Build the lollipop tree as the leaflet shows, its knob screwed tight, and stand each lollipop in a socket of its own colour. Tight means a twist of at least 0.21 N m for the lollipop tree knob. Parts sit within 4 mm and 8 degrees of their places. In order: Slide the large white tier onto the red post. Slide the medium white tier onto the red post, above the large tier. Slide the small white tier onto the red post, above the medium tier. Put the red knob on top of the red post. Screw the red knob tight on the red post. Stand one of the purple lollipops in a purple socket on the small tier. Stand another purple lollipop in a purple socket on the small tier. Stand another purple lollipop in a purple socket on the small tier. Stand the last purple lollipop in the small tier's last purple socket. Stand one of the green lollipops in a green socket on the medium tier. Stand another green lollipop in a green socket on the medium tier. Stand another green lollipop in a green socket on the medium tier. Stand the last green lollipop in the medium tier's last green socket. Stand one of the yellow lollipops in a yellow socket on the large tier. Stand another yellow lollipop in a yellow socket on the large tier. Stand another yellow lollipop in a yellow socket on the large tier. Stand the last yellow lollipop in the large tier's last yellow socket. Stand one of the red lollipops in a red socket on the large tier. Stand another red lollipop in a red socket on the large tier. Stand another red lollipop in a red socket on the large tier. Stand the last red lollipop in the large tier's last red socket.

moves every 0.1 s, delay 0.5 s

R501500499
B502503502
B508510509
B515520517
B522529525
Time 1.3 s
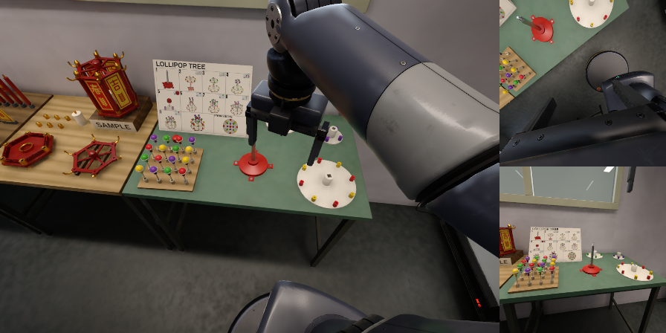C553 R516584328499600500591501458110e547523249

R499500502 B528537532
B533544537
B536549541
B537552544
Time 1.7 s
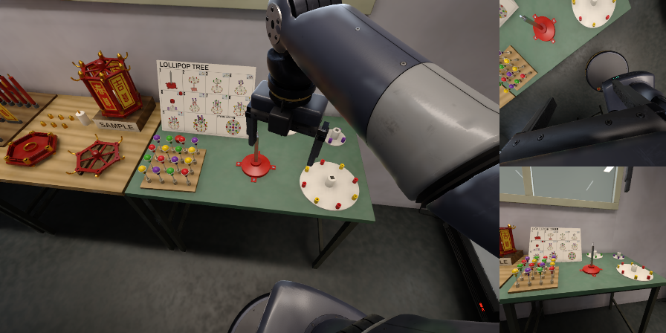C553 R516584328499600501591501458110e547523248

B537552544
B536549542
B534545538
B529539533
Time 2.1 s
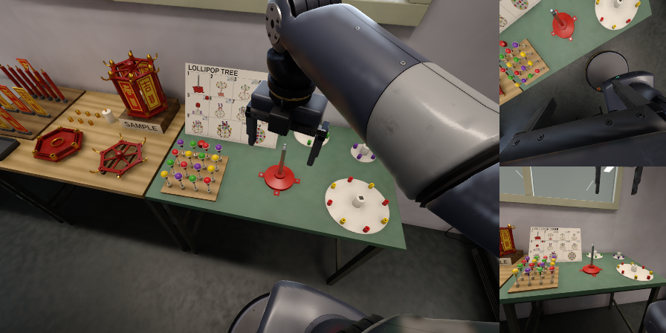C553 R515584328499600500591501458110e549523246

B523532527
B517522519
B510512511
hold
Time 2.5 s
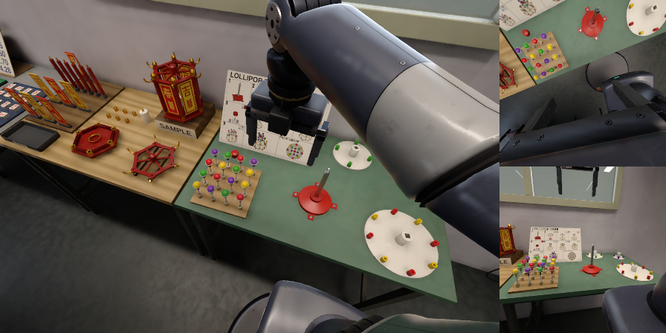C553 R516584327500600500591500458110e549523246

hold
hold
hold
hold
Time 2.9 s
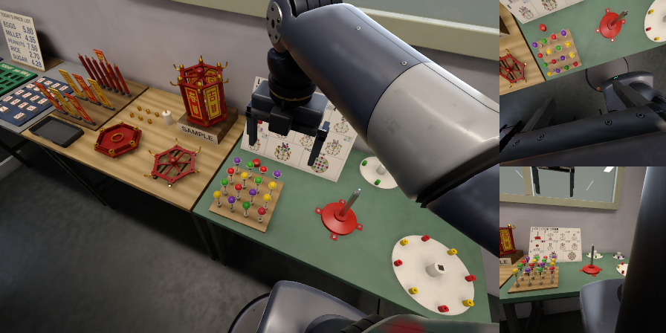C553 R516584327500600500591500458110e548523248

hold
R515508501502494499500
R529517504504487498460
R541523506507478498460
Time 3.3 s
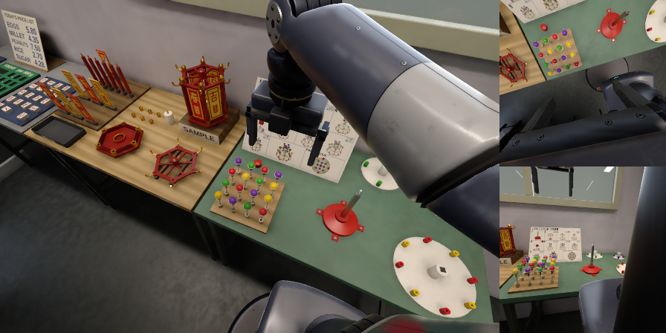C553 R516584328499600500591501458110e547523249

R546526508510470498460
R547526508512465499460
R544526508512462500467
R540524507512462502500
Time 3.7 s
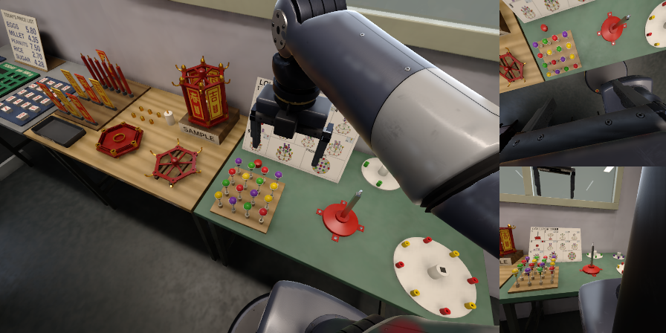C553 R520587328500600502593500464109e548523248

R535522506512465504500
R533521506511466505500
R532521505510467506500
R533521504509467507500
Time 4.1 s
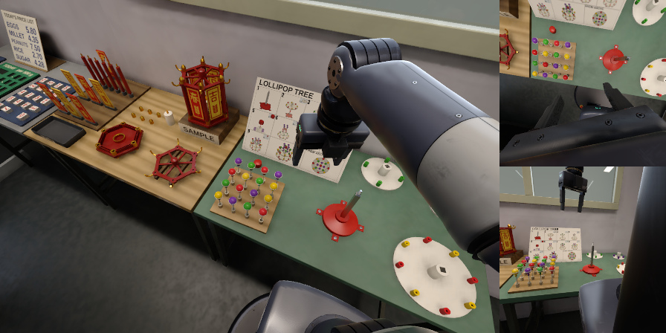C553 R539598332497599517600501509073e549523241

R536523503508465508500
R539526503507463509500
R542528503506466510500
R542528503504472509500
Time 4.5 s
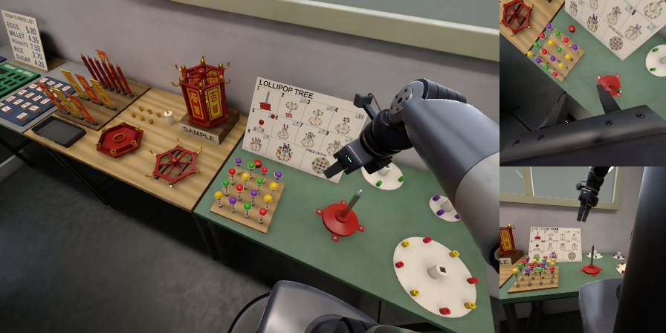C553 R554608335479594527581501558054e547523241

R536523502503481506500
R527517501501490502500
R515509500
hold
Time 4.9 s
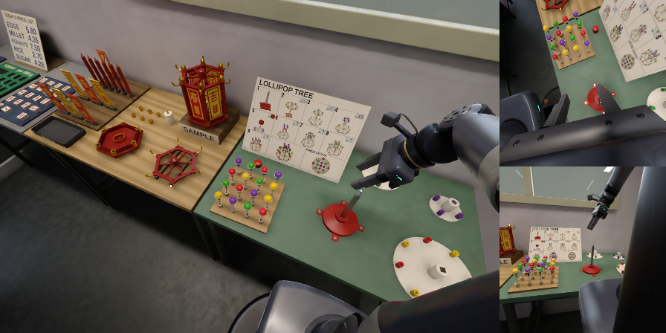C553 R570618336454586520541501591054e556524260

R500500499
R500500499500500500500
hold
hold
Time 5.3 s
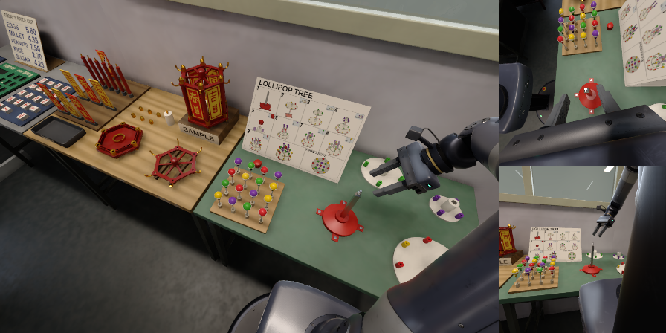C553 R584628337443582510517501598054e573532276

R506502493501503500500
R514506486501507501500
R525514477501515502500
R534522471501523503500
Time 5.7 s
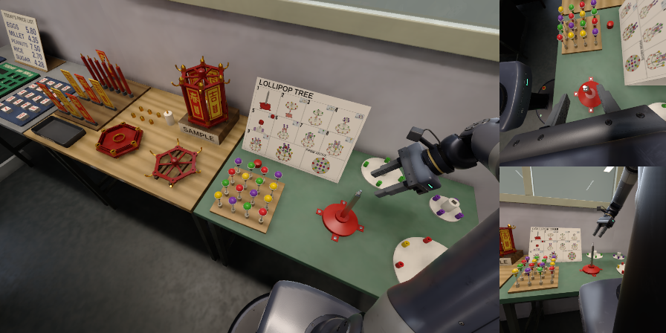C553 R584628338443582510517501598054e574533277

R539526467501529503500
R541528468502534503500
R543529468503538503500
R544530468503539503500
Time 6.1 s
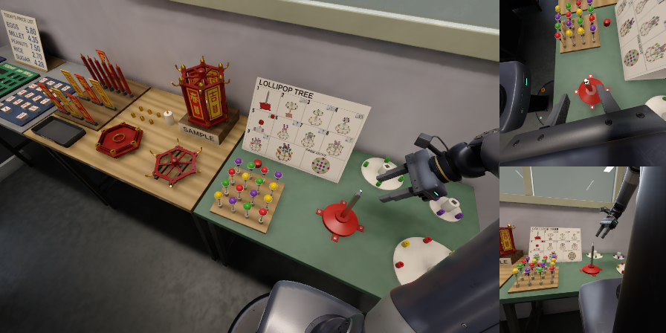C553 R588630334444581515525500597054e575532276

R544531469504538503500
R545531469504537502500
R545532469503533501500
R543532470503527500500
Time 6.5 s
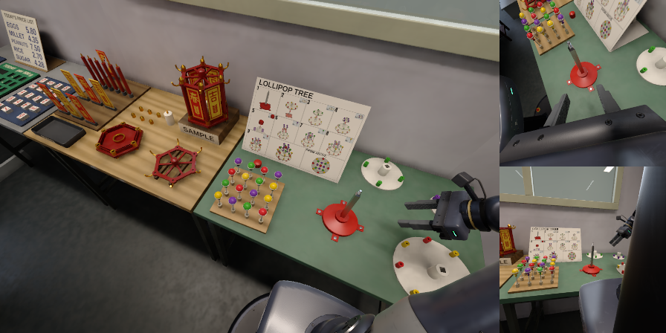C553 R606642320453577542566500575054e584533268

R534529478502518499500
R524524485500510499500
R513515493
hold
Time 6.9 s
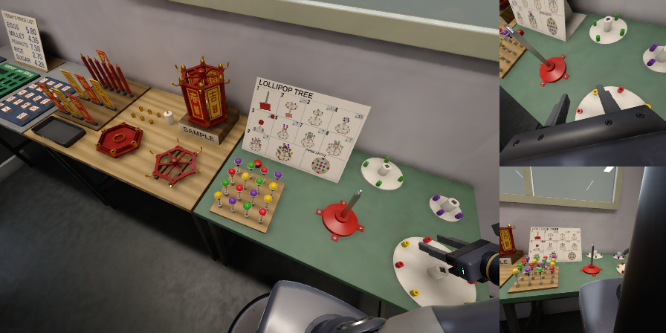C553 R626656306481572566596501527054e596538259

hold
hold
hold
hold
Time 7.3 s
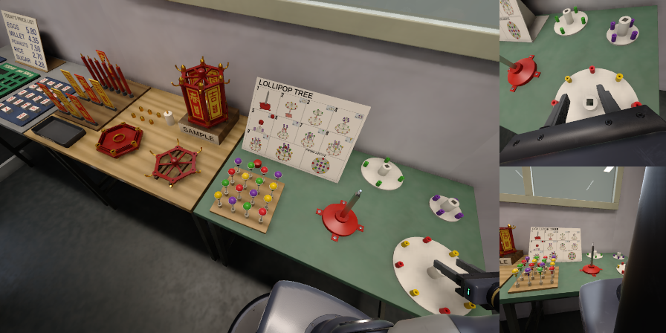C553 R639667297497571570600500504054e609547253

R500513500
R501526501
R501528501
R500522501
R499516500
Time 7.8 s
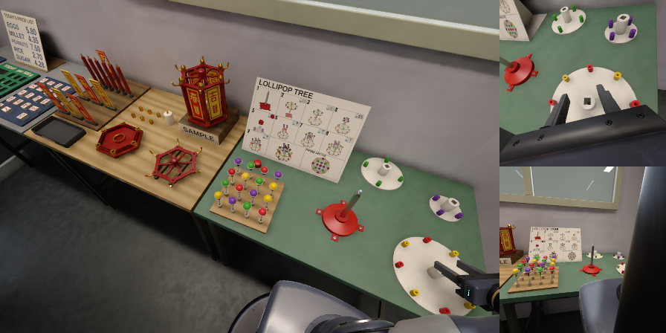C553 R639668297497571570600500504054e610548252

R499511500500500500468
R500506500
hold
hold
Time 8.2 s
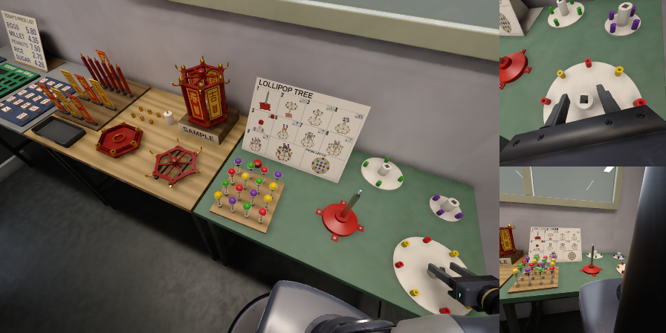C553 R640676298497571570600500504054e616554253

R499499500
hold
R499497500
R499486500
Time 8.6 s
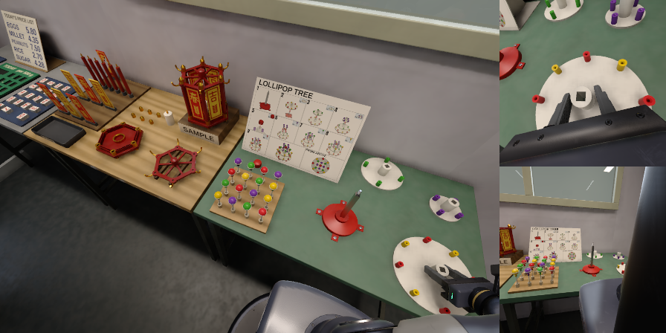C553 R640682298497571570600500505040e620559254

R498473500501498500500
R493460503501493500500
R487452506500488500500
R481450510500484500500
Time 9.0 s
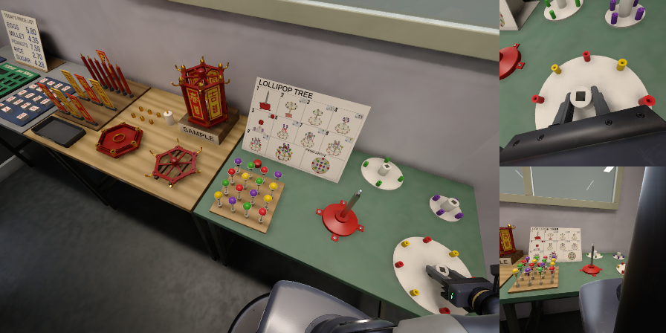C553 R640682298497571570600500504033e620559254

R476451513500480500500
R473453515501477500500
R470454517501475500500
R467458519500474500500
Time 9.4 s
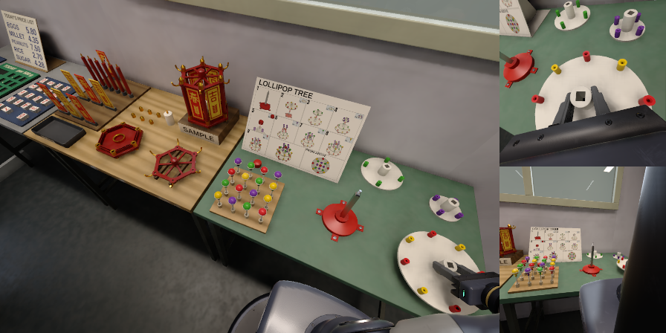C553 R638669299492571570599500511033e613551253

R464460521500473500500
R462465523501473501500
R460469525501472501500
R459474527501473501500
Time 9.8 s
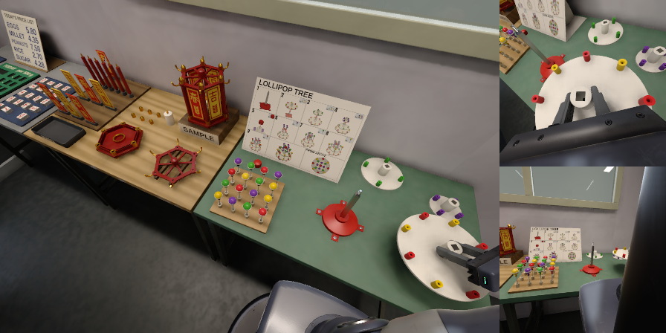C553 R627648305471571564591500541033e598539256

R458478528501474500500
R458485530501476500500
R458491531501479501500
R458499532500482501500
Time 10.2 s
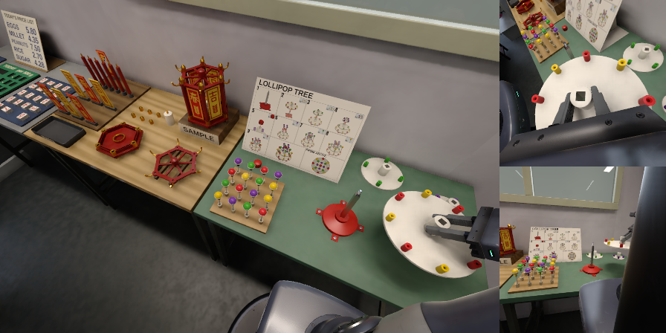C553 R611632314448571547568500574033e587533261

R461505530500485500500
R470511524501491500500
R480514517501496501500
R490509508
